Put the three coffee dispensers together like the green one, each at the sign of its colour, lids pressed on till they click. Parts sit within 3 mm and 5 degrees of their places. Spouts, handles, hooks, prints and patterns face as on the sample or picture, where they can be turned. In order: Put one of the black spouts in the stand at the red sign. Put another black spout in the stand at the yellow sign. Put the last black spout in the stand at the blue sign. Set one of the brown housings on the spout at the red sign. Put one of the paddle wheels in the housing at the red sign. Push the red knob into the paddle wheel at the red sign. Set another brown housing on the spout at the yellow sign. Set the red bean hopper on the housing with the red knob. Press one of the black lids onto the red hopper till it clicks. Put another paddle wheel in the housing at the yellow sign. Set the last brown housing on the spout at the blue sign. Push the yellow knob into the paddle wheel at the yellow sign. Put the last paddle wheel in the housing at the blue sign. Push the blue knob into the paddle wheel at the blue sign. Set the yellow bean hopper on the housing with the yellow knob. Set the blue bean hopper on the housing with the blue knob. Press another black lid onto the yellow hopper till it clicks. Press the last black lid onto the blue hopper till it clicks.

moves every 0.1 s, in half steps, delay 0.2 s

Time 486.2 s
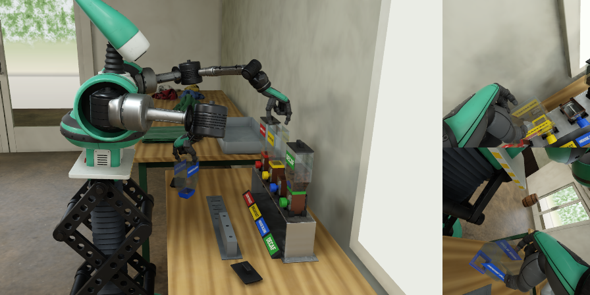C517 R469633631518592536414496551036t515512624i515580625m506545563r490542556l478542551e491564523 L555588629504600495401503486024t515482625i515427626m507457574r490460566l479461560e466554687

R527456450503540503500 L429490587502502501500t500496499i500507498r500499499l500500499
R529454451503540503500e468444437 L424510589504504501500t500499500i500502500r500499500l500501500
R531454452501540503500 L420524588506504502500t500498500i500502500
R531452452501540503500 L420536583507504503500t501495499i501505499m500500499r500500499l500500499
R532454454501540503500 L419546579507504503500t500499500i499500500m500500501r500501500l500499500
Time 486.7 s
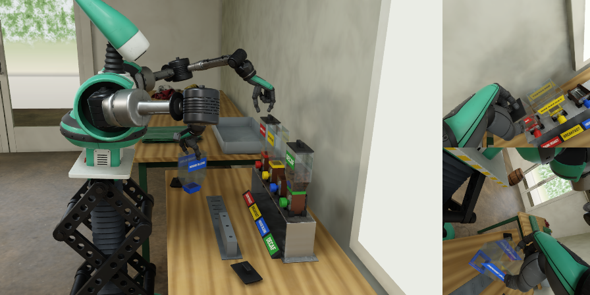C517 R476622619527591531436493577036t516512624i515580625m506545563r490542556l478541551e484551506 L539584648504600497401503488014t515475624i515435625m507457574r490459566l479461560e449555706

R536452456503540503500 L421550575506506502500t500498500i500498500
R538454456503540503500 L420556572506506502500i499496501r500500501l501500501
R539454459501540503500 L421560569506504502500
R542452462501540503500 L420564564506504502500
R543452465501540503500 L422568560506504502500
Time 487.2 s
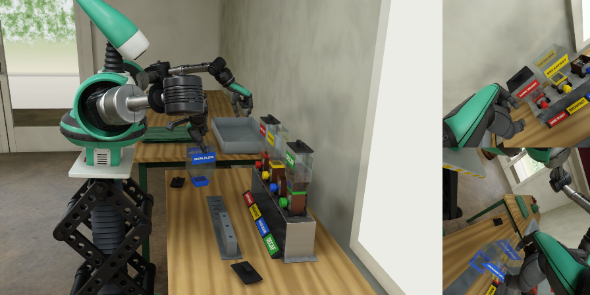C517 R485610607534591523467489594036t516512624i515580625m506545563r490542556l478541551e473545492 L519596667503600502400504492012t515473624i515434625m507457575r490460566l479461560e424562718

R545452466503540503500e467486475 L421570556506504502500
R546454468503540503500 L423572552506504502500
R550454470501542503500 L422576550506504502500
R551452472501542503500 L422578548506504502500e404500490
R553454473501540503500 L424582544506504502500e409500485
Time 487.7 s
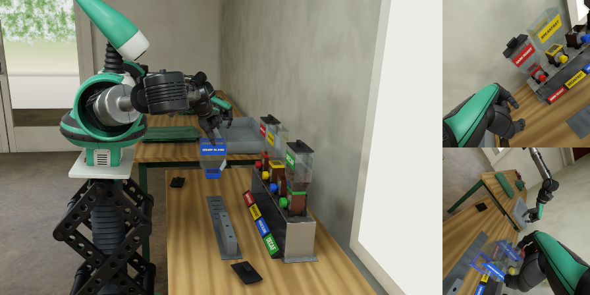C517 R496599598537592513501486599036t516512624i515580625m506545563r490542556l478542551e466543485 L500614682503600507400503495012t515473624i515433626m507457575r490460566l479461560e398564720

R556456476501540503500 L423584540506504500500
R559454479502540501500 L425584536506506500500
R558460483504540501500 L423588533506506502500
R559458486504540501500 L425588530506504502500
R562460487503540503500e512474526 L426590526506504500500e458496480
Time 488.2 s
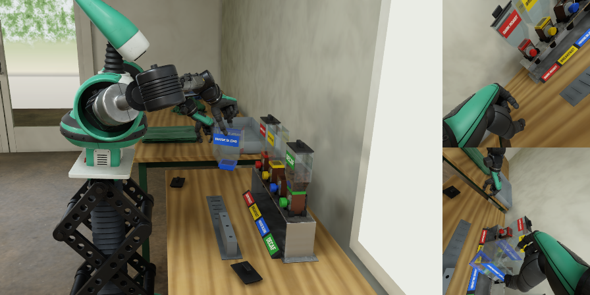C517 R510588591537593501535485592036t515512624i515580625m506545563r490542556l478542551e465539486 L481635692502599512400502500012t515473624i515433626m507457575r490460566l479461560e378562715

R566462490501540503500e513468533 L428594522506504500500e469506486
R568466496501540503500e518468539 L429594518506504500500e474514488
R569470498502540501500e522472543 L430594515506504502500e481518489
R570476501502540501500e527476548 L439586509e489520494
R571480503502540501500e529478554 L447576506502502501500e501514498
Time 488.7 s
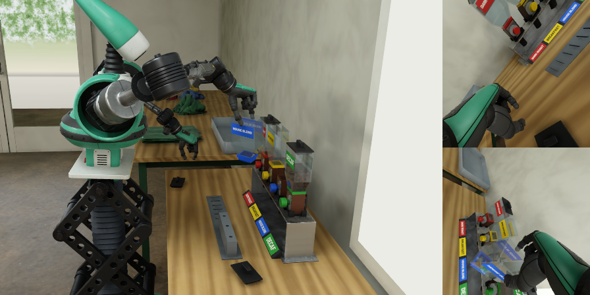C517 R526578588533594491565484574036t515512624i515580625m506545563r490542556l478542551e469532494 L463658698502598518400502503012t515473624i515433626m507457575r490460566l479461560e370563712

R574488508502540501500e531480561 L461558500e509510505
R574498513503540503500e532486568 L475540499e511508506
R571510516504540501500e533490572 L489520500
R566524518502540501500 L496508500
R556540517502540501500
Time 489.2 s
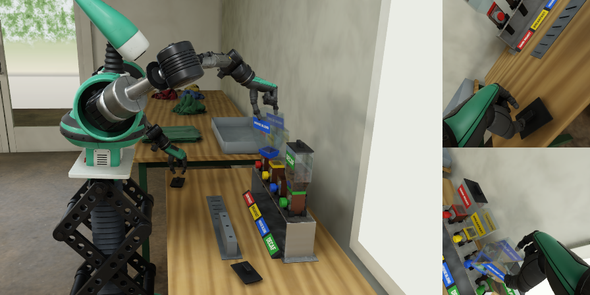C517 R544576590526595483587485547036t515512624i515580625m506545563r490542556l478542551e476528509 L452673699502598519400501504012t515473624i515433626m507457575r490460566l479461560e371566712

R544552514502538501500
R530558511502534501500
R519558507502528501500
R509550504502516501500
R504538501e508510514
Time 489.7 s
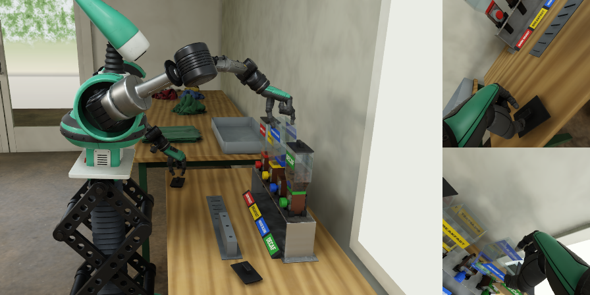C517 R555587593518596478598486517036t515512624i515580625m506545563r490542556l478542551e484532525 L452674699502598519400501504012t515473624i515433626m507457575r490460566l479461560e371566712

R500520500
hold
R498498499
hold
hold
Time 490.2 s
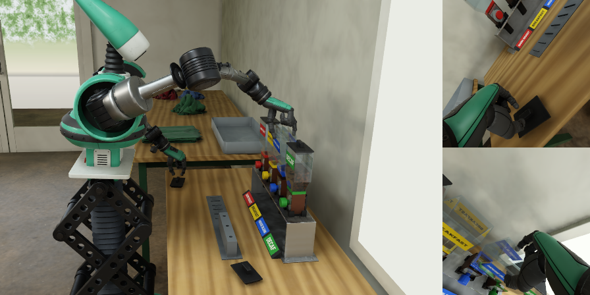C517 R556594593516596478598486512036t515512624i515580625m506545563r490542556l478542551e485534526 L452674699502598519400501504012t515473624i515433626m507457575r490460566l479461560e371566712

R499508502 L499508502502502501500
R501516503 L501518503t500497500i501504500e516508508
R501516496 L501526503t500495500i501506500e526512512
R500506487 L501528503i501506500e527512512
R499500487 L499526502t499496500i500506500e527508514
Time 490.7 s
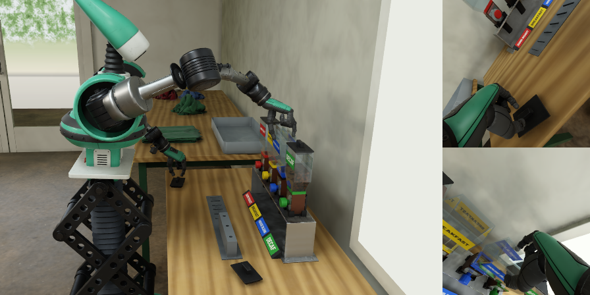C517 R556596594516596478598486512036t515512624i515580625m506545563r490542556l478542551e485535526 L452676699502598520400501505010t515471624i515435626m507457575r490460566l479461560e373567713

R495500492 L498520499t499496500i500506500e524504509
R497504501497500501500 Lt500496500i501506500e514502503
R504510508497500503500 Lt501498499i501504498l500500499
R511510515493500506500 Lt501493498i501508497m500500498r500500498l500500498
R517506517490500509500 L500502500t502489496i502511495m500500497r500500497l500500497
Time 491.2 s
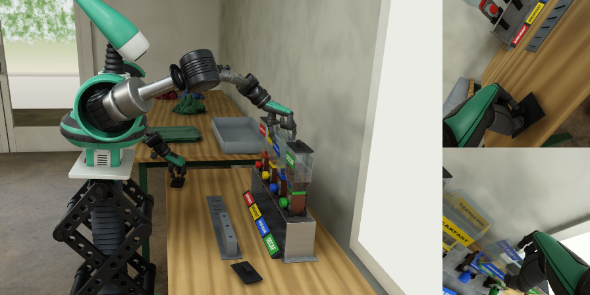C517 R556597592516596477598487513036t515512624i515580625m506545563r490542556l478542551e485535526 L453681700502598520400501505003t514467625i516441627m507457575r490460566l479461560e378568715

R522504521486500514500 Lm500500497r500500497
R521504523486500514500 Li502511497m500500497r500500497l501500497
R515502518492500510500 Lt501489497i501511497m500500497r500500497
Lm500500497r500500497l501499498
R500498500 Lt501489497m500500497r500500497l500500498
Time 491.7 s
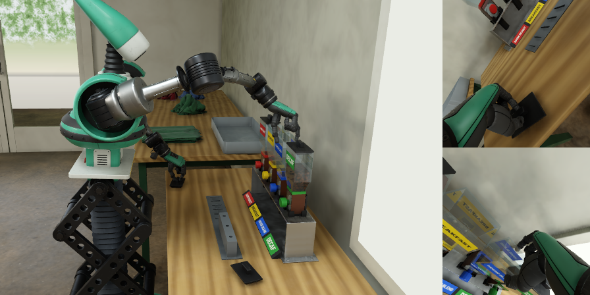C517 R560599596506595468599498513036t515512624i515580625m506545563r490542556l478542551e488539537 L453681700502598520400501505002t515467624i516443626m507457571r490460562l479461556e378569715

hold
Lm500500497r500499497l500500498
Rt501506500i500494500 L499492502
Rt501500500i500499500e500500500 L501478503m500500497l500499498e496482499
Rt500499500i500501500 L511462504e500470500
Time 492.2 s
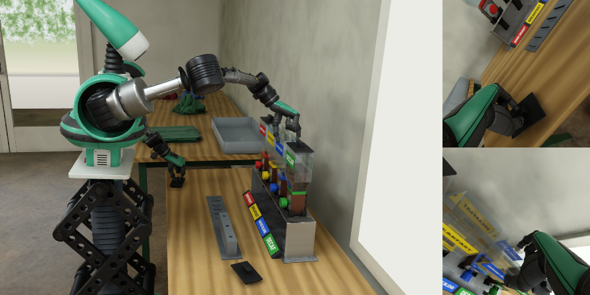C517 R560600597506595468599498513036t516512624i515580625m506545563r490542556l478542551e488539537 L453681700502598520400501505002t515467624i516443626m507456566r490460558l479460553e378568715

Rt499498500i500502500 L526448505m500499498r500499499l500499499e506464502
R499490497t499498500i500502500 L544432503e506462502
R500476500t499497500i500503500 L557420496
R496462499t500507500i500494500m500499511r500498510l501498508 L568410485m500499499r499499499l500499499
R489460496t500512500i500489500 L573408476
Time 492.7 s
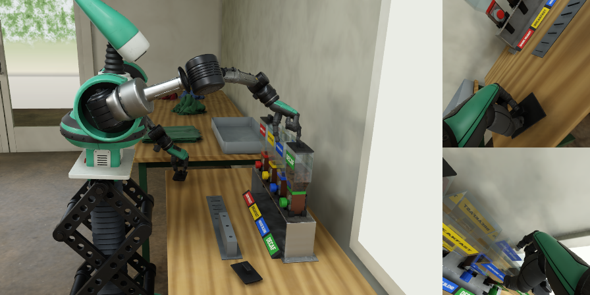C517 R560598597506595468599498513040t515509624i515582626m506545563r490542556l478542551e487538537 L458669701502598519400501505003t515467624i516443626m507455564r490459557l478459551e378560716

R471462485500498500500t500512500i500489500e487472472 L574410468
R453468472t500510500i500489500e481466452 L574412462
R437478453501496503500t500509500i500494500e477466431 L571412458500498500500
R425490438503494503500t500499499i500497499 L573414455500496500500
R421504426503494503500t500504499i501492498m500500499r500500499l500500499 L573416453501494498500
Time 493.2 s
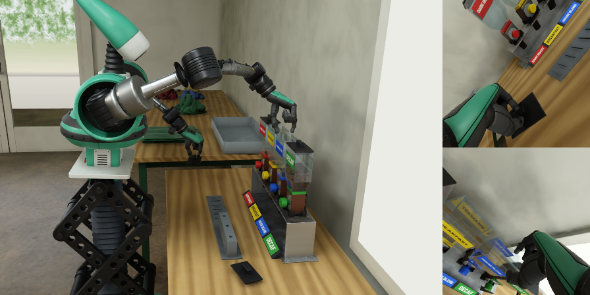C517 R553589593507595468599498515020t515522625i515570626m506543574r490540566l479539559e484531528 L476647693502598520400501505003t515467624i516443626m507455563r490458556l478458551e384558718

R425520416504494501500t500503500i500498500m500500501r500501500l500499500 L575418449501494498500
R432536413503494503500t500503500i500498500m499500500 L573418448500494500500
R441546412503494503500t500506499i500495499m500500498r500500498l500500499e458522401 L573420446500494500500
R450558411503492503500t500499500i500501500m500500501r500499500l500500501e454530406 L572422446500494500500
R458564414503492503500t499500501i499503501m500500501r500500501l500500501 L572424444500494500500
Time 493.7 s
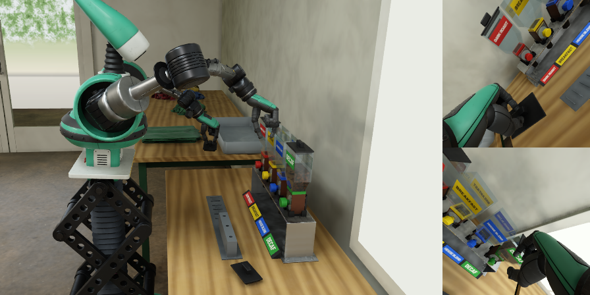C517 R536593574508596472598498520012t515527624i516565625m506543574r490541566l479539559e475532502 L494626681501598520400501501003t515467624i516443626m507455563r490458556l478458551e402565721

R463570416503492503500i499504501 L573424442500494500500
R470576420503494503500e451574420 L574426440501494498500e614504474
R476582423504494501500e447588425 L574426438501494498500e616494464
R479586424504494501500e442586433 L575428436e612488457
R482586427504492501500e436576442 L574430434500496500500
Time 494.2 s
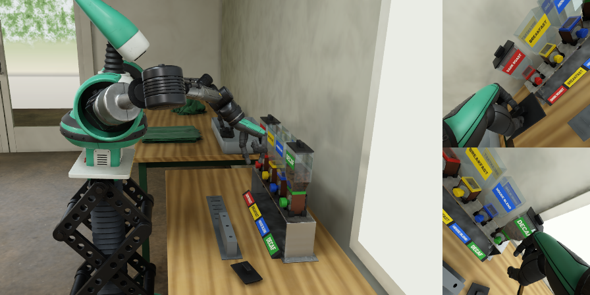C517 R527610553508596475596499526013t515527625i515566625m506543574r490540566l478539560e462547481 L512607667500598519400501495003t515467624i516443626m507455563r490458556l478458551e430568716

R485588430504492501500e438564455 L574434434500494500500
R488592436502492501500 L574436434500494500500
R491596439502494501500 L575440432501494498500
R494598442504494501500 L576442428501494498500
R496600447504494501500e470534489 L577448424501494498500
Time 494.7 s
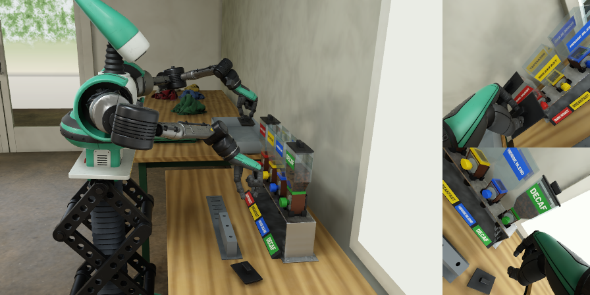C517 R523633536509597477595499532012t515527625i515566625m506543574r490540566l478539560e448562470 L530590650498598519400500491003t515467624i516443626m507455563r490458556l478458551e456563701

R499604452504492501500 L577460424e563470411
R498606459504492501500 L577474426501498498500e553472409
R501598468504494500500e511522506 L566496437
R499592480502496501500 L551522451
R498574489502498501500 L533540468
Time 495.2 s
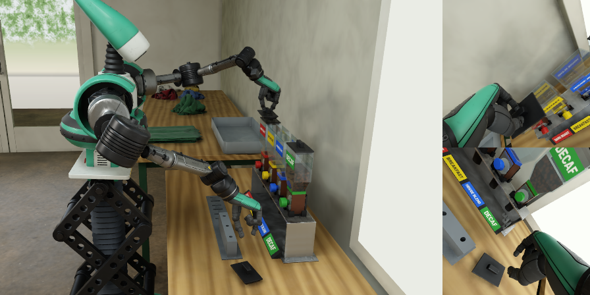C517 R522659523508598480592500538012t515527625i515566625m506543574r490540566l478539560e447569470 L549580632497598520401500487003t515467624i516443626m507455563r490458556l478458551e471556678

R501550496 L518542485
R501530498 L506532496
R500512500
hold
hold
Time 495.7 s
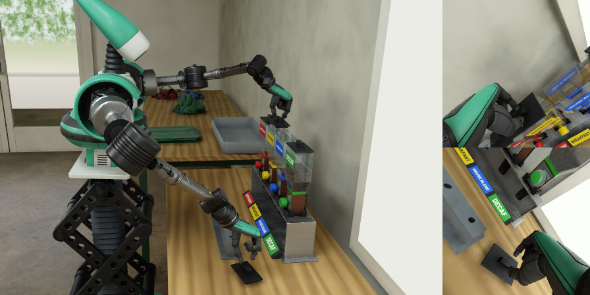C517 R523673521508598482592500539012t515527625i515566625m506543574r490540566l478539560e450573472 L556588626498598520401500487003t515467624i516443626m507455563r490458556l478458551e474560673

hold
L502504505497498497500t502487496i502513495r500499500
L504510508496498494500t502483495i503516494
L502518507t502483494i503517493
L499522504t502482494
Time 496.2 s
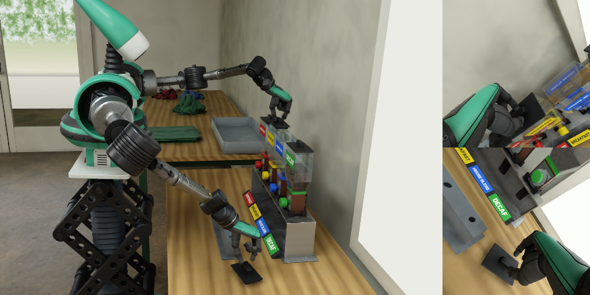C517 R523673521508598482592499539012t515527625i515566625m506543574r490540566l478539560e450573472 L556589626499598519401502487003t515467624i516443626m507455563r490457556l478458551e473561675

L499526502
L500528500
L500526500
L500534500
L502534501499500502500
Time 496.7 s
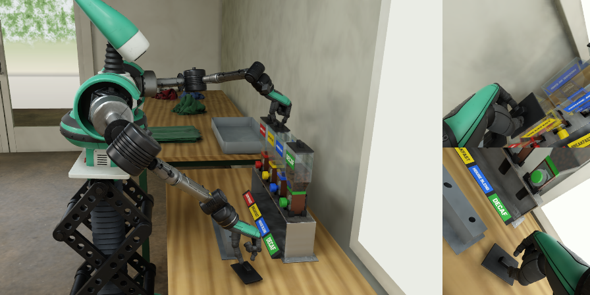C517 R522673521509598482592499539012t515527625i515566625m506543574r490540566l478539560e450573472 L556593627501598518401504486002t514466624i516443626m507455563r490457556l478458551e473563676

hold
L502524501
L502512501
L502502501
L502492501
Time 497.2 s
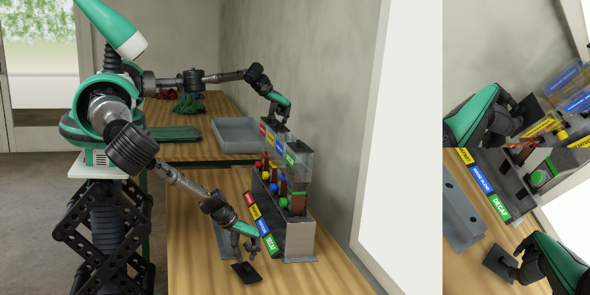C517 R522673521509598482592499539012t515527625i515566625m506543574r490540566l478539560e450573472 L556593627502599517401504486002t514466624i516442626m507455563r490457556l478458551e473563676

L500490500e501488498
hold
hold
hold
hold
